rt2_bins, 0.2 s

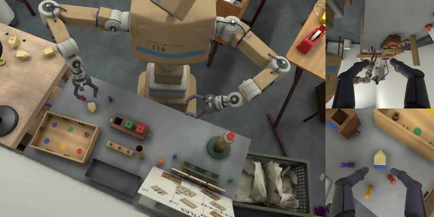R 326 -429 884, 36 11 -93, 29 -96 0, 52, tips 0 -35 146, 0 34 146. L 394 98 981, 0 -86 -52, 100 0 0, 48, tips 0 32 146, 0 -32 146. Base. Camera 845 -23 2100, -36 0 -93, -5 100 2

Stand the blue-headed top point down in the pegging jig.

0 129 128 125 128 129 128 151 128 128 128 128 128 128 128 128 128 128 128 128 157 128 128 128 128 128 128 128 128 128
